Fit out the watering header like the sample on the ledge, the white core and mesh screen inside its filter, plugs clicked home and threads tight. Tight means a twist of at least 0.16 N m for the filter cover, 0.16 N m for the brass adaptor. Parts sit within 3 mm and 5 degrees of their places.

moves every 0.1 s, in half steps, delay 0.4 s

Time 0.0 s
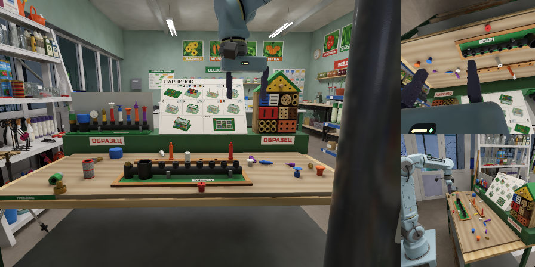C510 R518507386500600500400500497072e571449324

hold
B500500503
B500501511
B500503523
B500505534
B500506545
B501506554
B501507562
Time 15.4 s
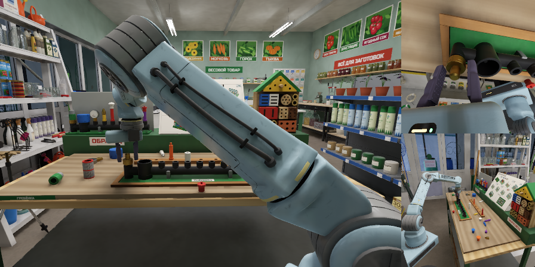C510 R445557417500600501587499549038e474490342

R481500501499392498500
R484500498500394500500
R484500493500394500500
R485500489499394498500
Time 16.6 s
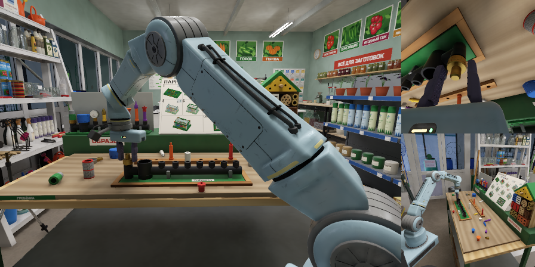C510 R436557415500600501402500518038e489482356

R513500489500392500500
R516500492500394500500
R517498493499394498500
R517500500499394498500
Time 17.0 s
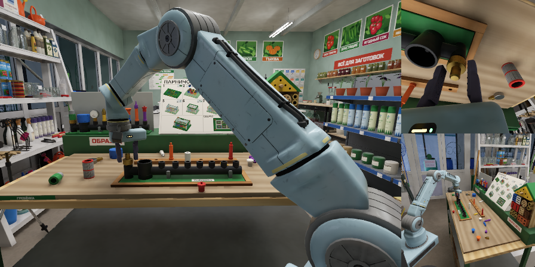C510 R437557412501600501414501449038e494479359

R516500502500392500500
R517500504500394500500
R516500507500396500500
R513500510498398501500
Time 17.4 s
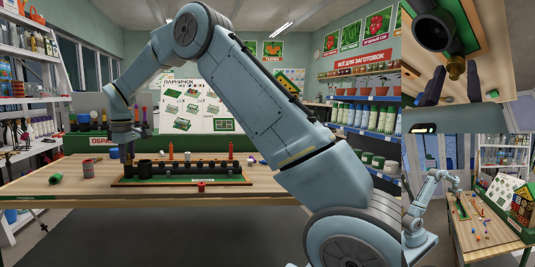C510 R440557410501600500488501401038e500477362

R510500513497398499500
R506500515499400498500
R504500516500400500500
R502502516500400500500
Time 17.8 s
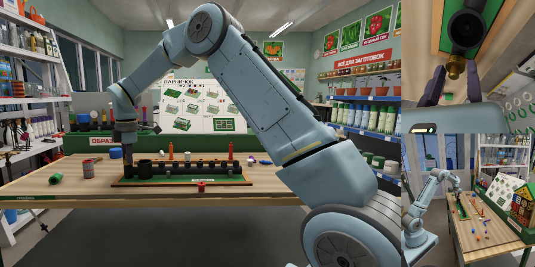C510 R444557411500600501564501423038e506476367

R500500515500412500500e515518528
R496500512500426500500
R497504508499452498500
R494508500500480500500
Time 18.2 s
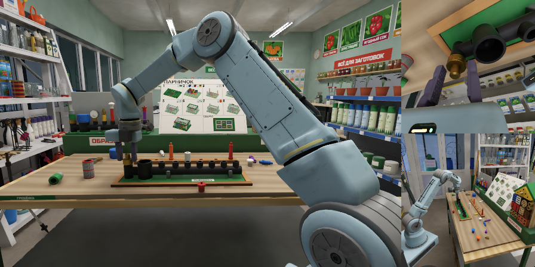C510 R445557414500600501600500490038e510478372

R494508496
R497504497498500501480
hold
hold
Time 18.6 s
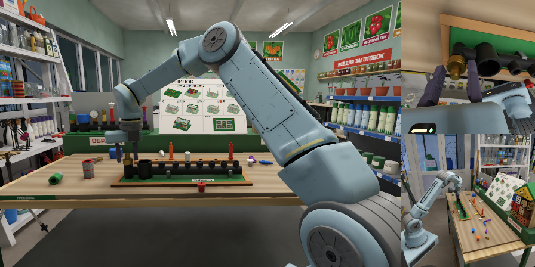C510 R445557417500600501590499544038e512481377

hold
R497500499
hold
hold
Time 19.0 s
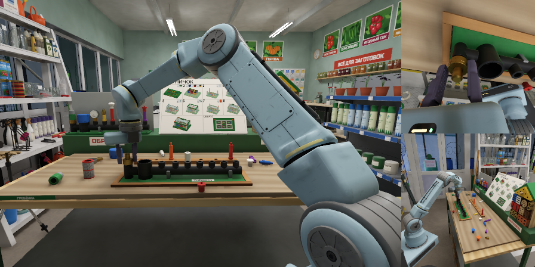C510 R444558416500600500589500546030e512482378

hold
R500500496500528500500
R502502493502558499500
R501502491502582499500
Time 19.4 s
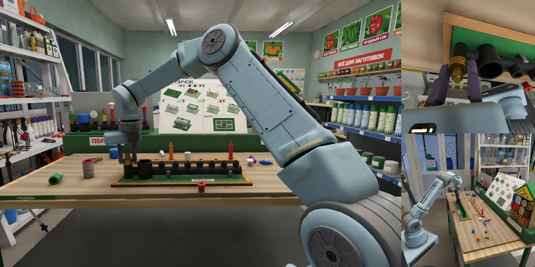C510 R444558416500600500589500546029e512482378

R500502489500596500500
R497502488500604500500
R496502489502604499500
R492502490502606499500
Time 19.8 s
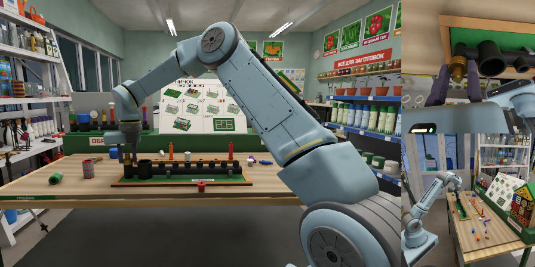C510 R444558416500600500596500526029e511481376

R491502493500606500500
R490502495500604500500
R489502498502606499500
R487502501503608501500
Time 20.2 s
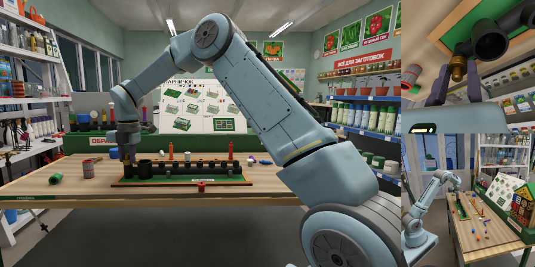C510 R444558413500600500588500453029e508478371

R488502503501610502500
R490502506502610499500
R490502508502612499500
R491502510502614499500
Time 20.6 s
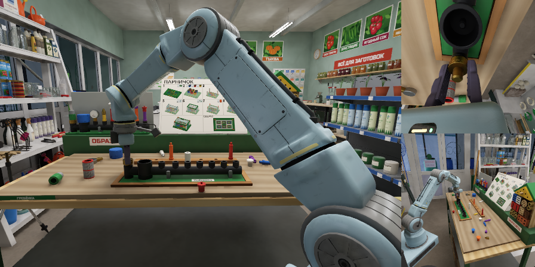C510 R442558411501600500527500404029e503478366

R494502513502614499500
R497502514502616499500
R500502515502614499500
R502502516500616500500
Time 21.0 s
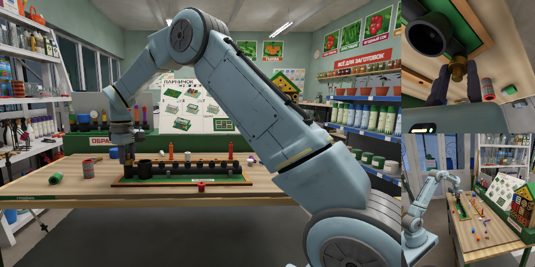C510 R439558412500600500456500410029e497479362

R506500515500614500500
R508500514500614500500
R511500513500612500500
R513500510500612500500
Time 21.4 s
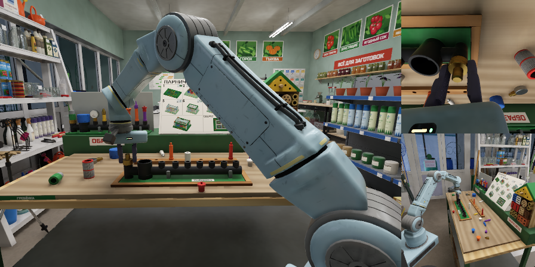C510 R437558415500600500401500487029e491482358

R514500508500614500500
R515500505500616500500
R516500502500614500500
R515500500500614500500
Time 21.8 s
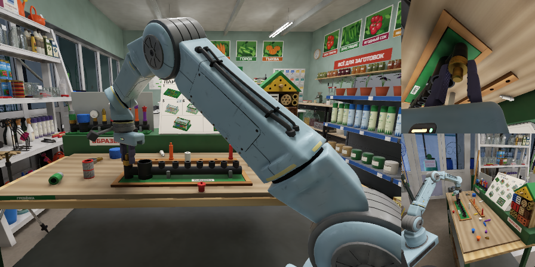C510 R438558417500600500419500559029e487484355

R514500497500614500500
R513500495500616500500
R512500491500616500500
R509500490500610500500
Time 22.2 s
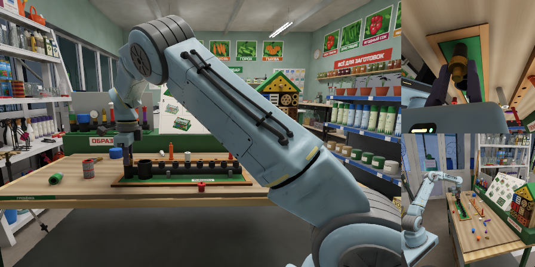C510 R441558418500600500504500600029e482486350

R505500491500594500500
R504500494500572500500
R502500499502536499500e482516488
R501500502502510499500
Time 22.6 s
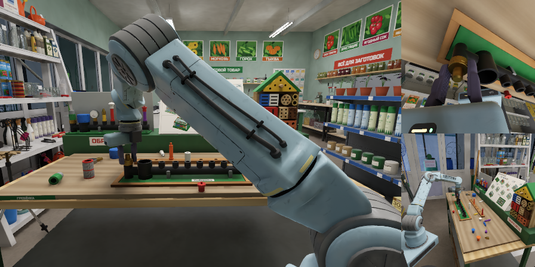C510 R444558417500600500579500561029e476489344

R501500504
hold
R501500504500500500510
R503500501500500500509
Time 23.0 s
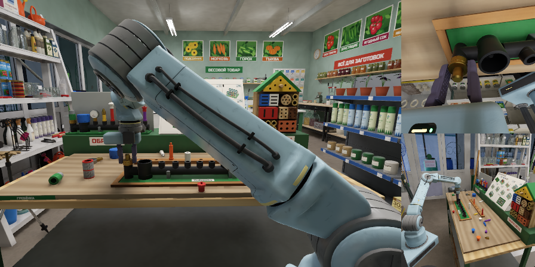C510 R444559415501600500599499513029e472493339

R503498501502500499500
R504492499
R506488500500490500500
R504492505500466500500
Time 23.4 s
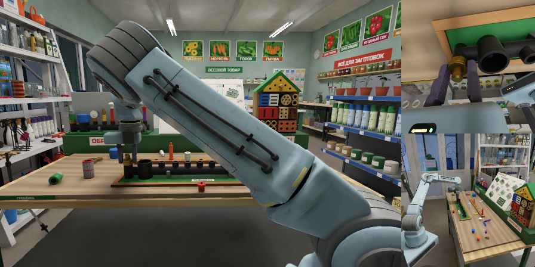C510 R445558415501600500599499512033e471493339

R497498510500440500500
R492500514500416500500
R491500514498398501500
R488500513499394498500
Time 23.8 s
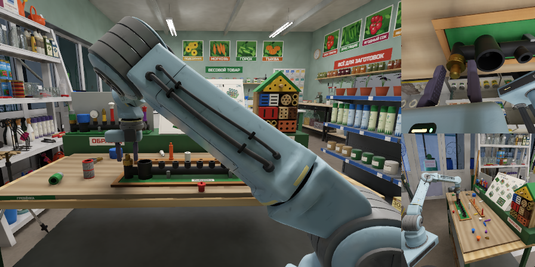C510 R446557415501600501598499519038e472491339

R485500512499394498500
R483500507500394500500
R484500504500392500500
R484498498500394500500
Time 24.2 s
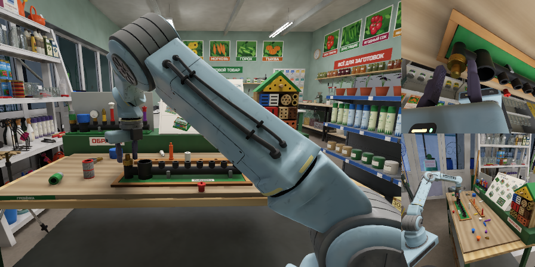C510 R444557418500600500566500576038e477488344

R483500496500394500500
R484500493499392498500
R486500491499394498500
R487500488500392500500
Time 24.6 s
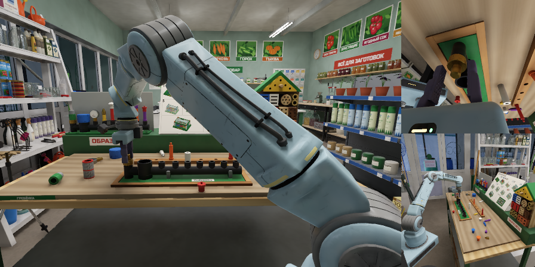C510 R441557419500600501500499600038e482486351

R490500485500392500500
R495500483499394498500
R497500482499392498500
R502500484500394500500
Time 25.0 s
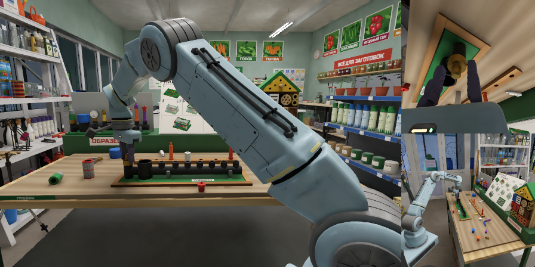C510 R437557417500600501420500560038e486484355

R506502483500394500500
R509500484500394500500
R509500486499392498500
R513500490499394498500
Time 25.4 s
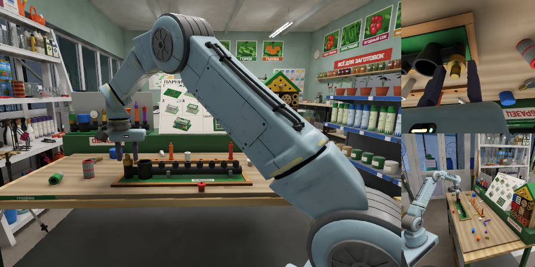C510 R436557414500600501401501483038e490482357

R516500492500392500500
R517500495500392500500
R517500500499394498500
R517500504499394498500
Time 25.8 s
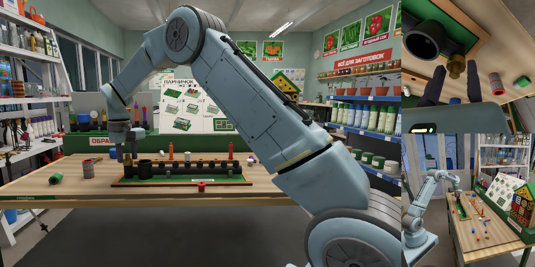C510 R438557411500600501444501417038e496479360

R517500506500394500500
R514500508500396500500
R513500510500396500500
R510500513497398499500
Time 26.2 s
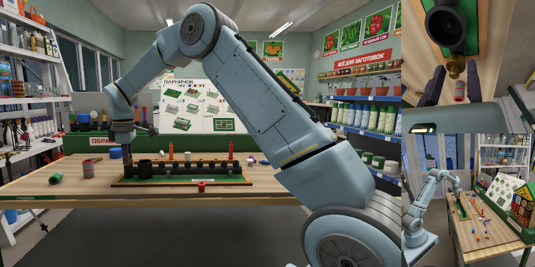C510 R442557410501600500523500403038e503477364

R508500516497398499500
R502502516500396500500
R500500517500400500500
R500498515500412500500
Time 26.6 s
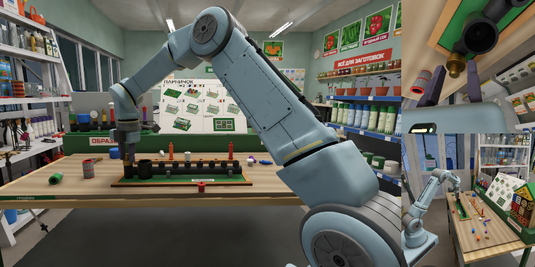C510 R445557412500600501586500448038e508477369

R498502511500432500500
R495508504500460500500
R493512498
R495510498
